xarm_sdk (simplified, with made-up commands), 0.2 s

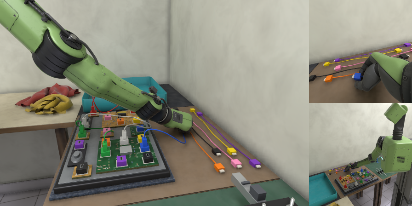R 435 -631 15, 70 9 -71, 10 -99 -3, 16, tips 15 26 124, 15 69 125, 7 44 74, -10 41 66. Base. Camera -295 -717 359, 92 24 -32, 25 -97 -1
arm.set_servo_cartesian([434.7, -631.3, 14.6, -177.7, -44.7, 4.2])
arm.set_gripper_position(138)
arm.move_thumb(15.0, 25.7, 124.4)
arm.move_index(15.3, 68.7, 125.3)
arm.move_middle(6.5, 43.8, 74.2)
arm.move_ring(-9.9, 40.7, 66.1)
base.move(0.0, 0.0, 0.0)

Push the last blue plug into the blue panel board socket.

arm.set_servo_cartesian([435.7, -628.9, 11.4, -177.8, -44.7, 4.1])
arm.set_gripper_position(140)
arm.move_thumb(15.1, 25.4, 124.9)
arm.move_index(15.2, 68.4, 125.2)
arm.move_middle(5.7, 43.8, 74.4)
arm.move_ring(-9.8, 40.7, 66.2)
